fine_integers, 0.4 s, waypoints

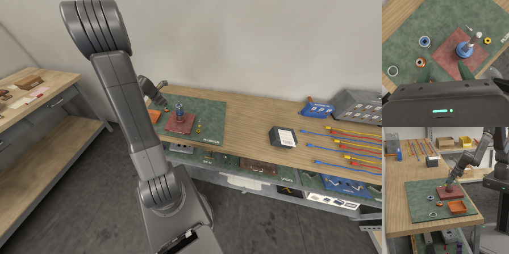R 522 -195 159, 6 -50 -87, -99 -13 0, 62. Base. Camera -100 -36 708, 56 -29 -77, -46 -89 0
52245,-19524,15890,20587,-18132,5527,6232,0,0,0

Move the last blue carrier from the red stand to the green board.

46704,-19621,19290,20574,-18140,5455,6232,5,7,1
